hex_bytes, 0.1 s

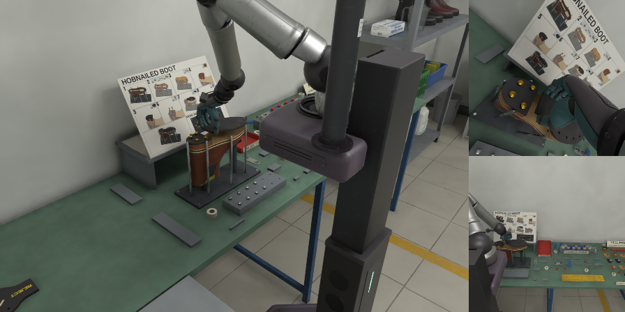R -89 592 1244, 4 100 5, -73 0 69, 48, tips 14 14 124, 20 77 125, 4 78 126, -12 79 122, -28 82 110. Base. Camera 846, 0 49 87, 100 0 0

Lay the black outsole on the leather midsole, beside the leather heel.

8147FC82E7FA7A3803A70800800800800800800800800800800800800800800800800800800
